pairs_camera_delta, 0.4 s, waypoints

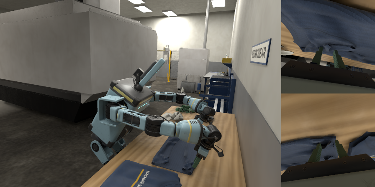R 309 394 1013, -34 88 32, -41 17 -90, 44. L 420 293 1479, -54 73 41, -42 18 -89, 34. Base. Camera 1449, 2 -98 -20

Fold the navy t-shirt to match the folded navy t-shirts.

R: position x=-21 y=+29 z=+12 rotation rx=-0.2 ry=+0.0 rz=+0.0 | L: position x=-15 y=+31 z=+14 rotation rx=+0.0 ry=+0.0 rz=-0.1
